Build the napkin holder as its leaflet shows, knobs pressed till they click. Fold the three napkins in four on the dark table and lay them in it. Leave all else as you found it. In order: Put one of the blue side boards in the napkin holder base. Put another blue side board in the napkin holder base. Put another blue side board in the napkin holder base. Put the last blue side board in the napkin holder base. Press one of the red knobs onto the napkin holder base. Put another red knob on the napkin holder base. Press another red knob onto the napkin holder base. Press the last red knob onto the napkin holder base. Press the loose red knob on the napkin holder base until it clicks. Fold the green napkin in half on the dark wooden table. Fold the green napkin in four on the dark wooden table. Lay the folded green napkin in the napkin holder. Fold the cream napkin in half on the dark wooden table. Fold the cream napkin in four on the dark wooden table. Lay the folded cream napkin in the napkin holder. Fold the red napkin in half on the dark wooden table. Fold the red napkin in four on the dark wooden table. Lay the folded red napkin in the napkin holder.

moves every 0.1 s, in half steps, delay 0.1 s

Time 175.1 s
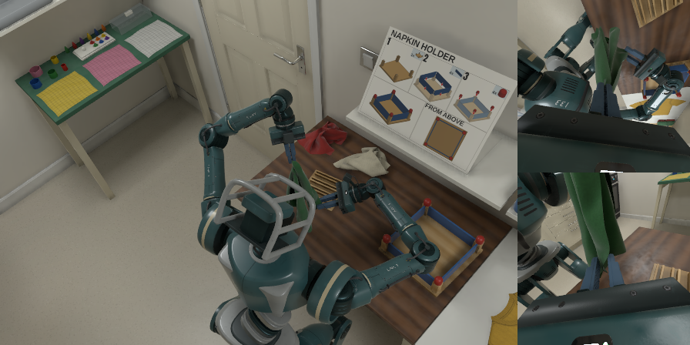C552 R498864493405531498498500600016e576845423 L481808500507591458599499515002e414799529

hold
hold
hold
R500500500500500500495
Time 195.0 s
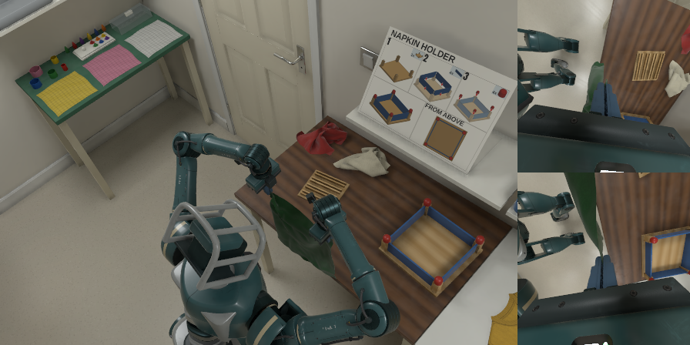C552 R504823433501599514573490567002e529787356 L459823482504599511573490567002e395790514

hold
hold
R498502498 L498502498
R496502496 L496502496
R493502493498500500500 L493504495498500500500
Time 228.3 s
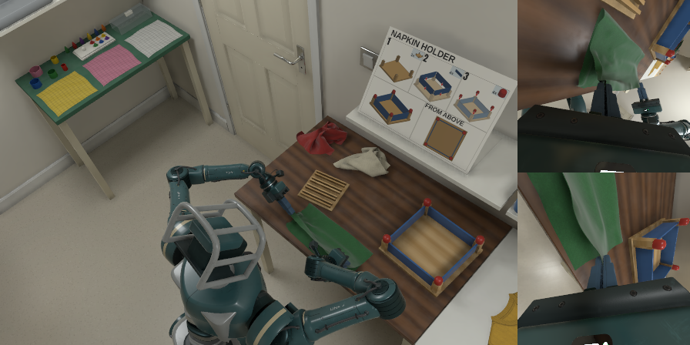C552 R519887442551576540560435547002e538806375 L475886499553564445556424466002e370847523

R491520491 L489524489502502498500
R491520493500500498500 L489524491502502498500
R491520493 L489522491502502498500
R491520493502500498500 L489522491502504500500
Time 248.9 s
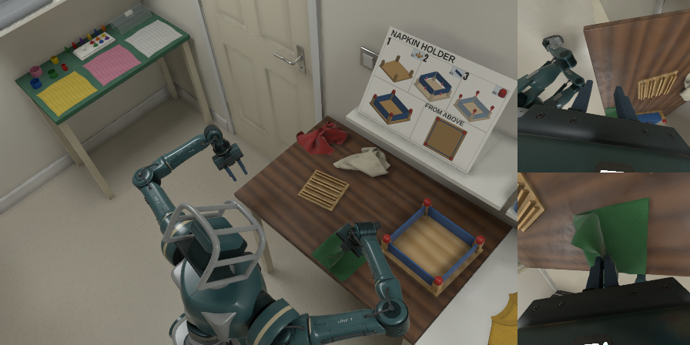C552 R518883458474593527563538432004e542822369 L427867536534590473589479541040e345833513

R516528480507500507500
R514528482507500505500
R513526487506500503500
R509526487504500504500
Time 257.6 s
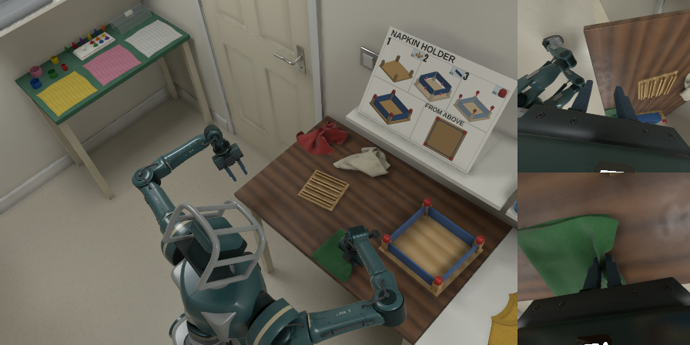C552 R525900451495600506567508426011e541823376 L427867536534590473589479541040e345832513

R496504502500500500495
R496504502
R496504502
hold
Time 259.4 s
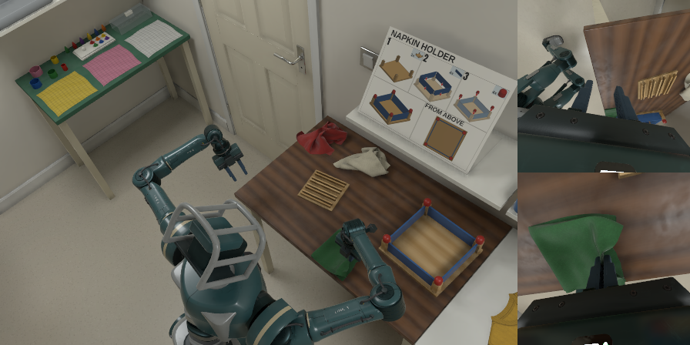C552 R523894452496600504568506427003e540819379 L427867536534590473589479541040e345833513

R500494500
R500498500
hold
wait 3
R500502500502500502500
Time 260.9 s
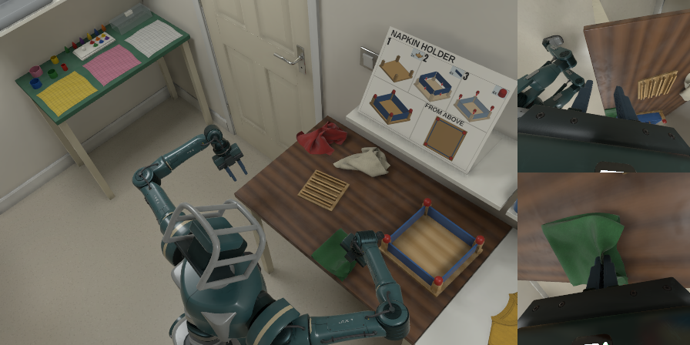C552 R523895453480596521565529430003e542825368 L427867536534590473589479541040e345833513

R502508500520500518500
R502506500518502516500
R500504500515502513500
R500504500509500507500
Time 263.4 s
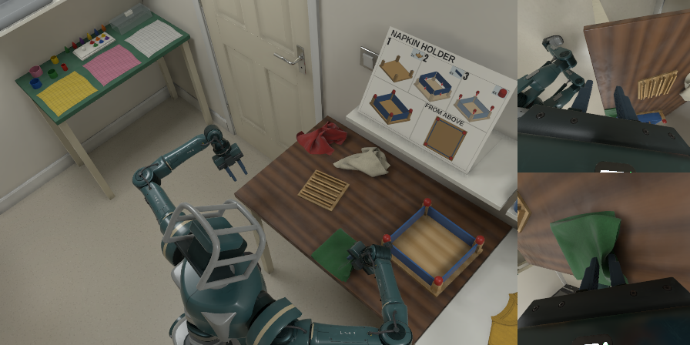C552 R525896451466586537559550437018e542833356 L427867536534590473589479541040e345833513

R513498487493500493504
R513494487491500493500
R511490487491500493509
R507482491489500491500e501476506
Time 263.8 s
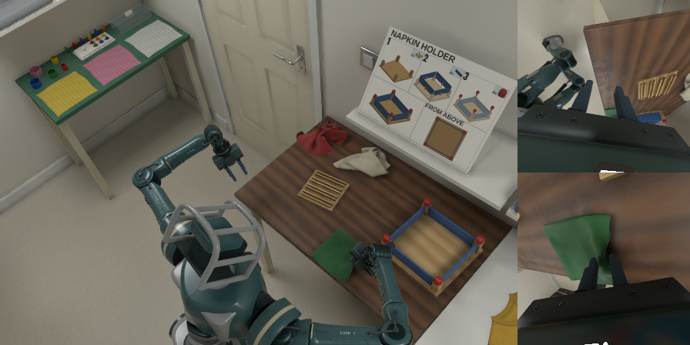C552 R528895448471590532561543434027e542831356 L427867536534590473589479541040e345833513

R506470495487500489504e500466518
R500462500487500487500
R494462505484500485503
R485466516484500485500
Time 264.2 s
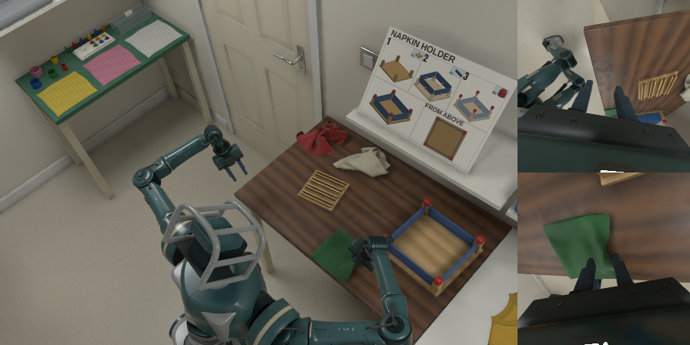C552 R528890447478594525564534431031e542825359 L427868536533590473589479541040e345833513

R475478529487500487503
R464486542487500489500
R455492549487500489503
R453494551487500489500
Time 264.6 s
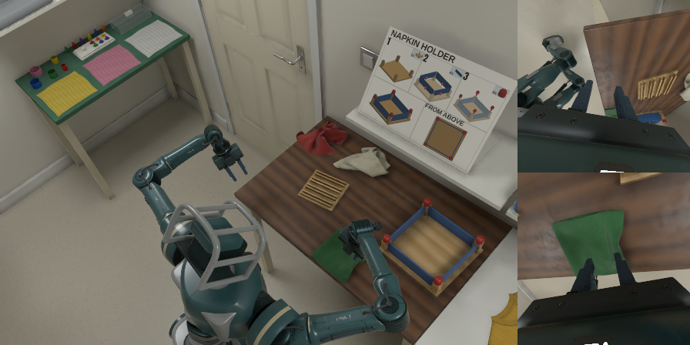C552 R522884454488598513567518428040e541819370 L427867536534590474589479541040e345833513

R453494551489498489500
R453494551489500489500
R457494549489500489500
R466494540491500491500
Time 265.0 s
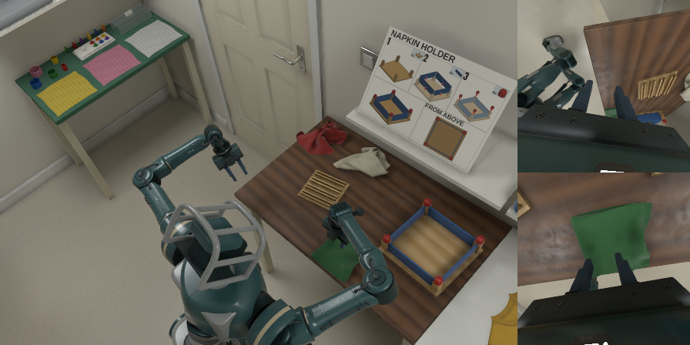C552 R513883463495600505568507427040e537815389 L427867536533590474589479541040e345833513

R475496527493500495500
R485498514
hold
hold
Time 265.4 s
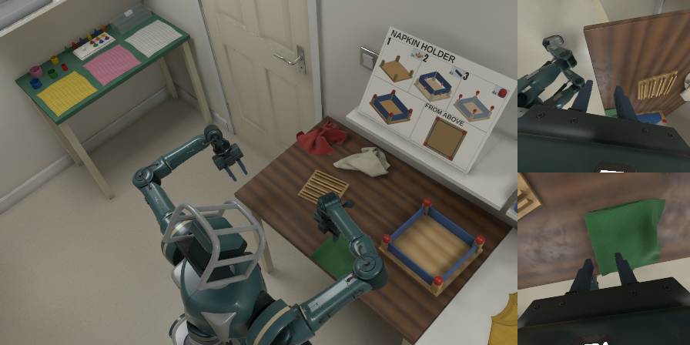C552 R507882469500600500568500427040e532813399 L427867536534590473589479541040e345833513

hold
R500508502500500498500
R498516504498500498496
R496526504496500496500
R495534507496500496500
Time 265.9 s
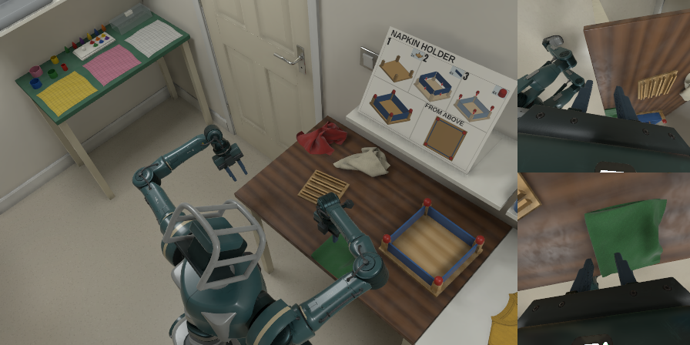C552 R507884470501600500568499427036e532814400 L427867536534590473589479541040e345833513

R493540509495500494500
R493544507493500495500e485512530
R497538506
R498530504498500496500
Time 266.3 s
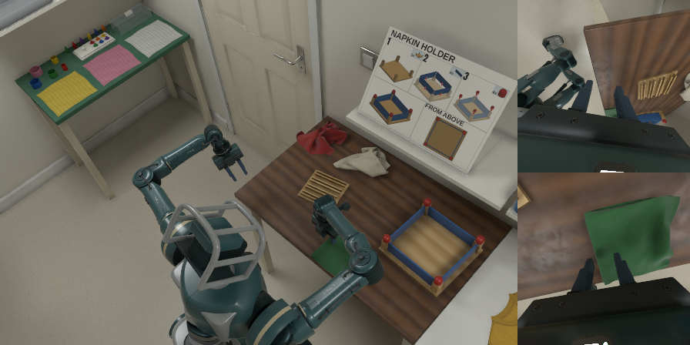C552 R506891471504600496568495427036e529817405 L427867536534590473589479541040e345833513

R498522502
R498518500
R500514500
R500514500
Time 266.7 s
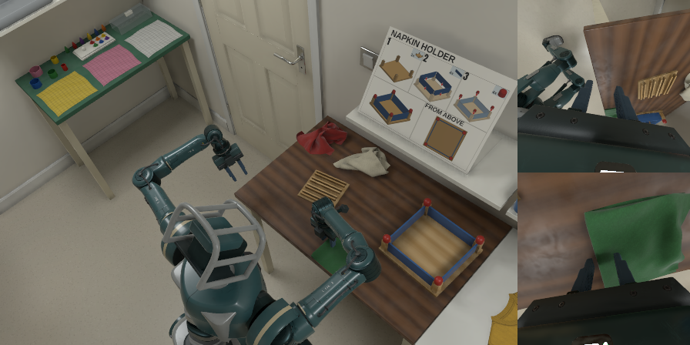C552 R505898472506600494568492427036e528819408 L427867536534590473589479541040e345833513

R500510500
R500508500
hold
hold
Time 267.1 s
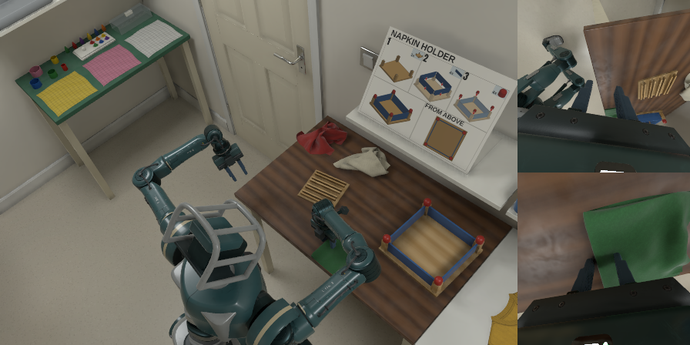C552 R505900472506600494568492427036e528821408 L427867536534590473589479541040e345833513

hold
R500502500
hold
R500504500
R500504500
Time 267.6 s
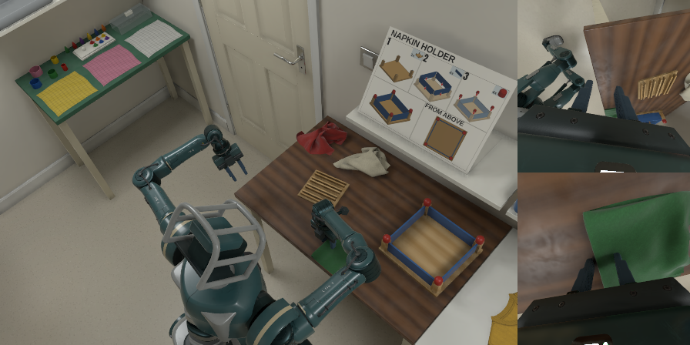C552 R505900472506600494568492427036e528821408 L427867536534590473589479541040e345833513

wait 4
R500504500500500500496
hold
R502504498500500500492
R504504496
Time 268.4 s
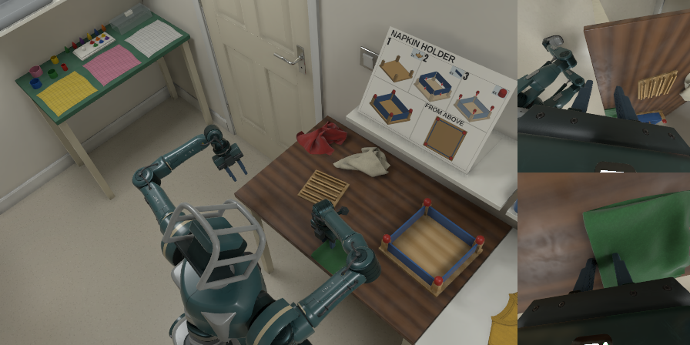C552 R505901472505600495568493427029e528821408 L427867536534590473589479541040e345833513

R505504493498500500496
R505504493
R505504493498502498496
R505504493
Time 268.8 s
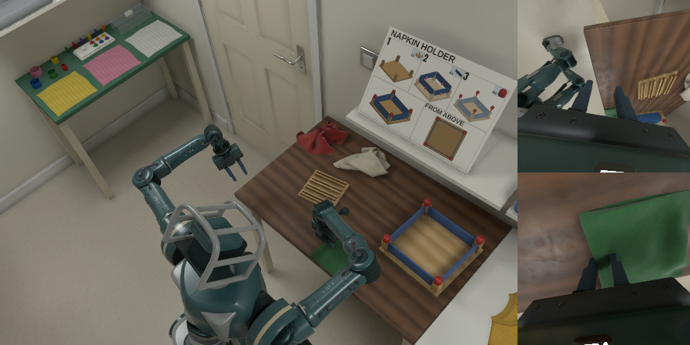C552 R506901471505600495568493427022e529821408 L427867536534590473589479541040e345833513

R506502495500500500495
R505502493
R504504496500500500496
R504504496
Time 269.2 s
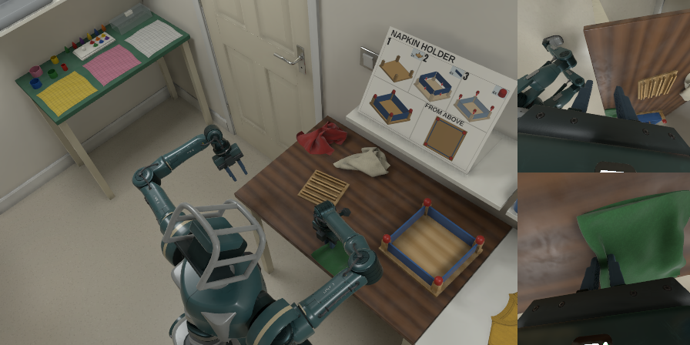C552 R507901470505600495568493427014e529821407 L427867536534590473589479541040e345833513

R504504496498500500496
R504502496
R504504496500500500496
R504504496
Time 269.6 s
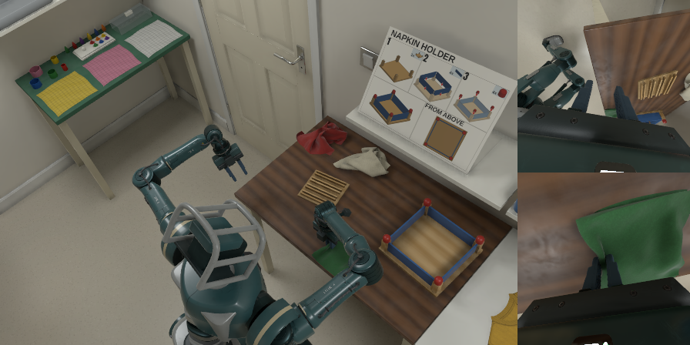C552 R507900470505600494568492427011e529821406 L427867536534590473589479541040e345833513

R504502496500500500495
R504502496498500500495
R504504496498500500495
R504504496500500500495
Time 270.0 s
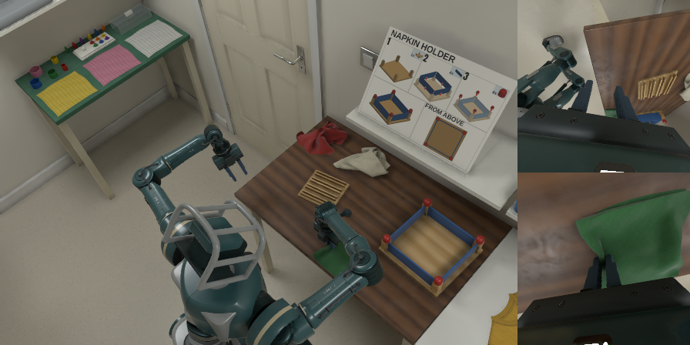C552 R508900469505600494568492427009e530821406 L427867536534590473589479541040e345833513

hold
hold
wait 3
R500500498
R502496498
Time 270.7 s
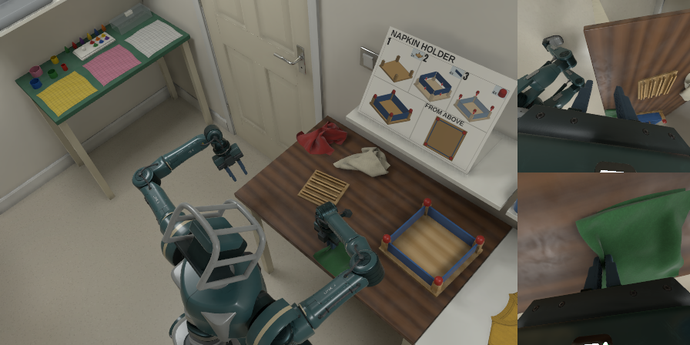C552 R508900469505600495568492427009e530821405 L427867536534590473589479541040e345833513

R502490498
R502484498502502502500
R502480496
R504472496502500504500
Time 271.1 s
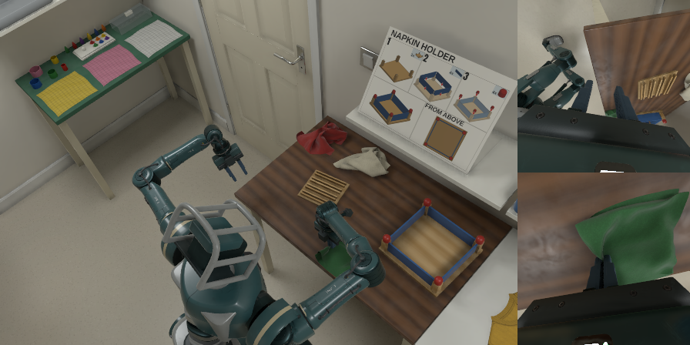C552 R508898468505600495567493426003e531820404 L427867536534590473589479541040e345833513

R504466496502500504500
R506464495504500504500
R506462495504500504500
R506466495504500504500
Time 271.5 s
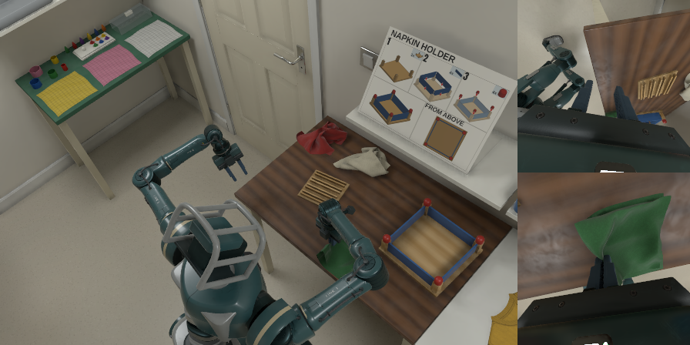C552 R509890467502600498567497426003e532817400 L427867536534590473589479541040e345833513

R502474496502500504500
R502482498
hold
hold
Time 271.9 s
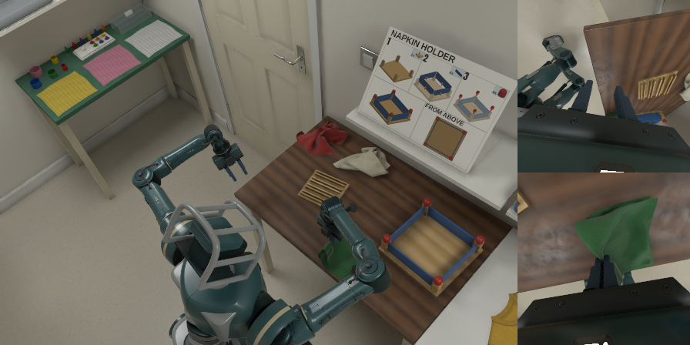C552 R510886467500600499567499426003e533814397 L427867536534590473589479541040e345833513

R500500500
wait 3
R498504502
R496510504500500498500
R495518507498500496500
R493522509495500494500
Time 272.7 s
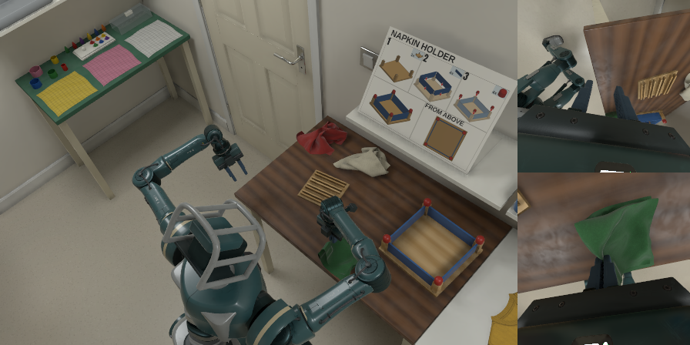C552 R510886467500600499567499426003e533814398 L427867536534590473589479541040e345833513

R491524509493500495500
R491526509493500495500
R493526507496500496500
R495524507498500496500
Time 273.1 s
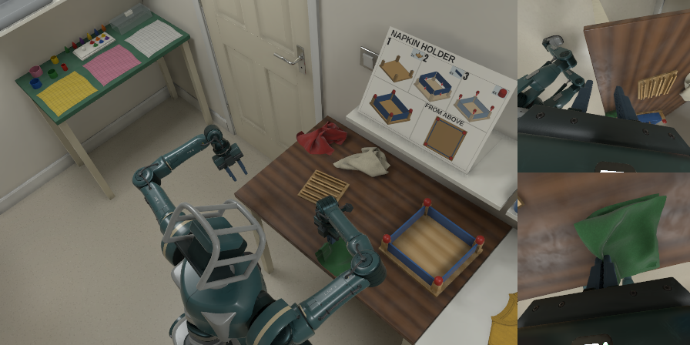C552 R508891469505600495567493426003e530816403 L427867536534590473589479541040e345833513

R496522504
R496520504
R496518504498500498500
R496514502
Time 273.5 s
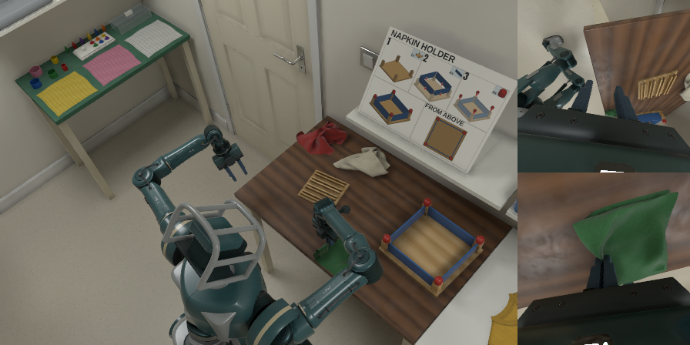C552 R507896470506600494567491426003e529819406 L427867536534590473589479541040e345833513

hold
R500502500
hold
hold
hold
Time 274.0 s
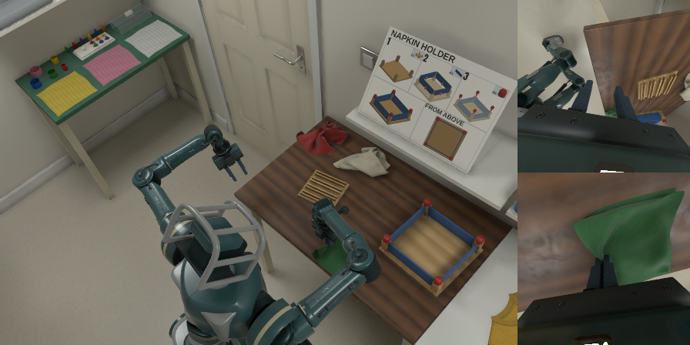C552 R506898470507599493567490426003e528820407 L427867536534590473589479541040e345833513

R500502500500500500507
R500502500500500502515
R500502502
R498500502502500502511
hold
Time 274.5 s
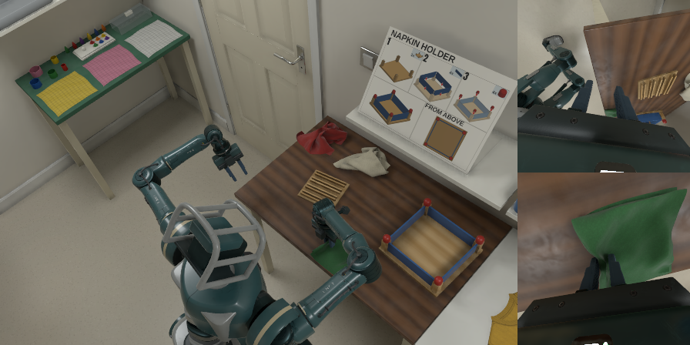C552 R506898471506600493567490426018e529820407 L427867536534590473589479541040e345833513

R498498502502500500510
hold
R498500504500498502510
hold
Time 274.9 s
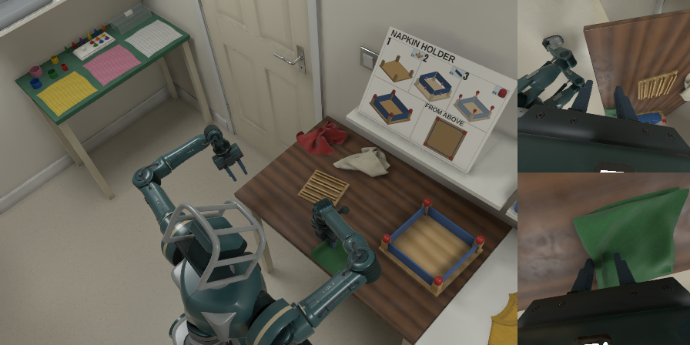C552 R506898471506600494567492426037e529820407 L427867536534590473589479541040e345833513

R498500502500500502509
hold
R498500502502500500500
R498500502
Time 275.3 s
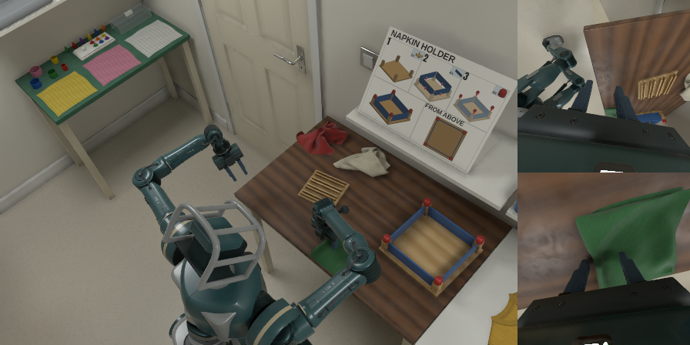C552 R506898472505600494568493427054e529820407 L427867536534590473589479541040e345833513

R498496500
R498494500
R500494500
R500494500
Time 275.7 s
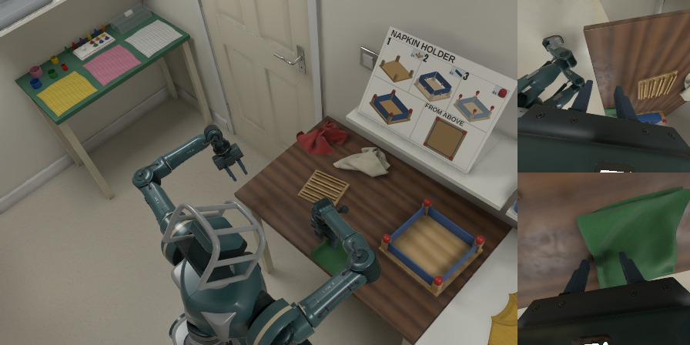C552 R505897472505600495568493427054e529820407 L427867536534590473589479541040e345833513

hold
R500498500
hold
hold
R502502500500500502503
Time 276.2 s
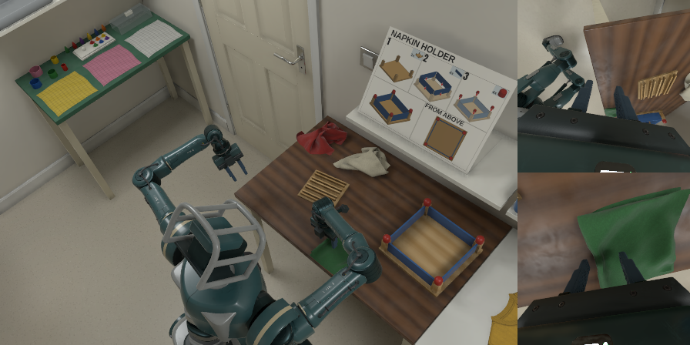C552 R505897472505600495568493427054e529820407 L427867536534590473589479541040e345833513

R502504500
R504508498500502502500
R504512496
R502514498
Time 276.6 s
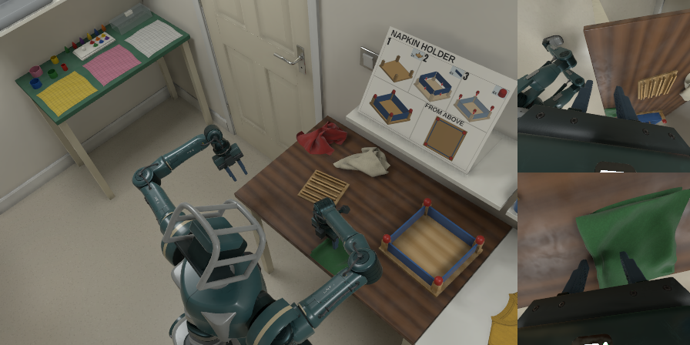C552 R506897472504600495568494427057e529820407 L427867536534590473589479541040e345833513

R500514500
R500510500
R500508500502500500500
hold
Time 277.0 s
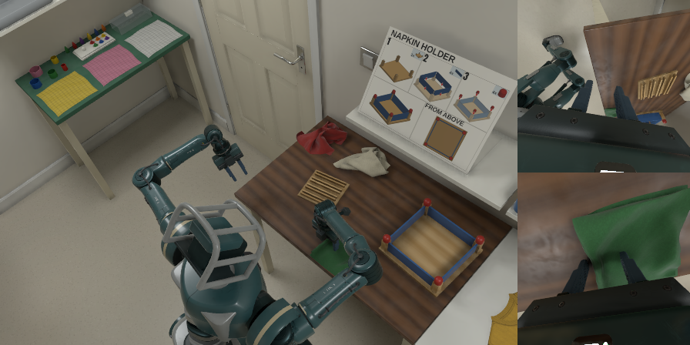C552 R506900471504600495567494426057e529822407 L427867536534590473589479541040e345833513

hold
hold
R500502500
R500502498498500500495
hold
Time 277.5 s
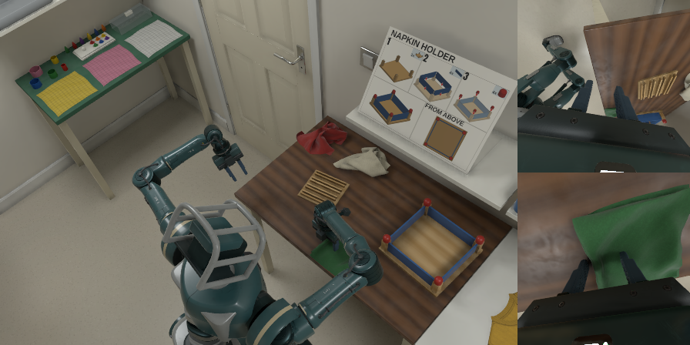C552 R506900471504600496567495426056e529822406 L427867536534590473589479541040e345833513

R504502496500500500495
hold
R506502495500500500496
R506502495
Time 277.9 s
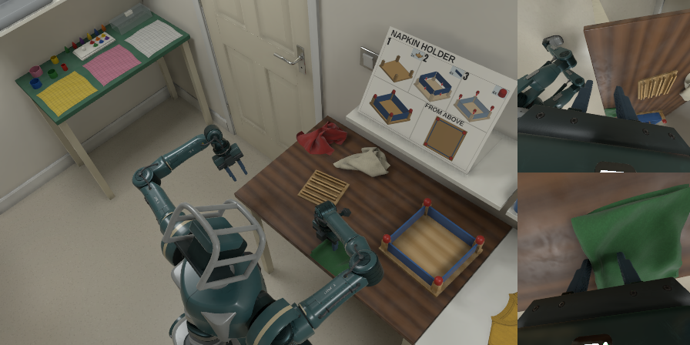C552 R506901471503600496567495426047e530822406 L427867536534590473589479541040e345833513

R506500495498500500495
R504500496
R504500496500500498496
hold
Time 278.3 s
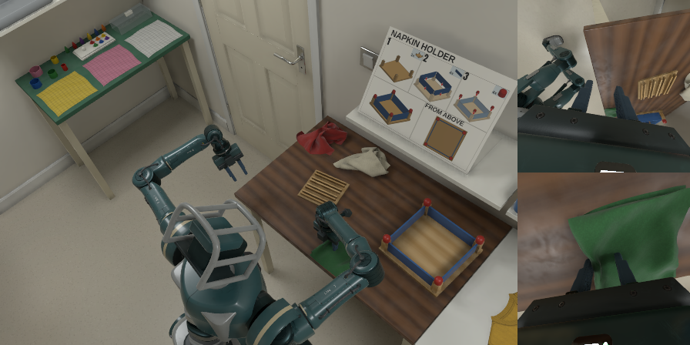C552 R507901470503600495567495426035e530822405 L427867536534590473589479541040e345833513

R504500498500500500495
R504500498
R504500496500500500496
hold
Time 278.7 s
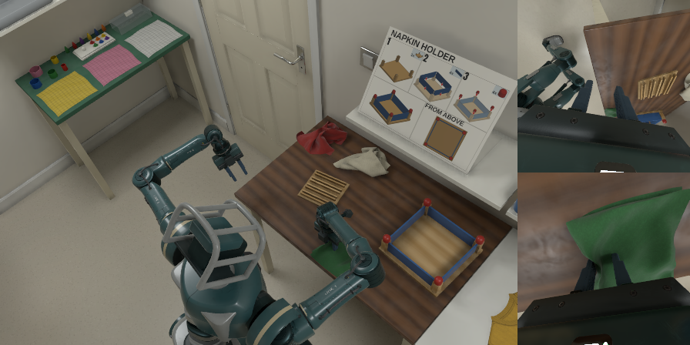C552 R508901469504600496567494426026e531822405 L427867536534590473589479541040e345833513

R502500498500500500496
R504500498
R504500496500500500495e500490498
R504500496e500490498
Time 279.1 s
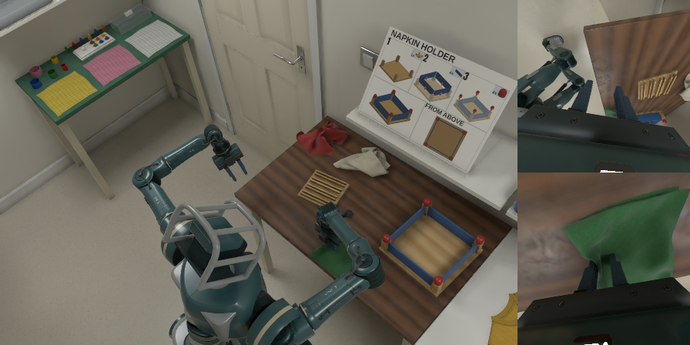C552 R508900469504600496567494426018e531822404 L427867536534590473589479541040e345833513

R502500498500500500496e500498500
R504502498
R504500496500500500496
R504500496
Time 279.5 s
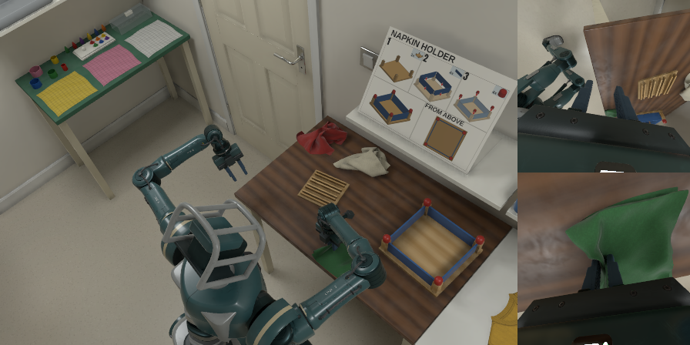C552 R509900468504600496567494426013e531820403 L427867536534590473589479541040e345832513

R504502496500500500497
R504502498
R504504496
R504504496
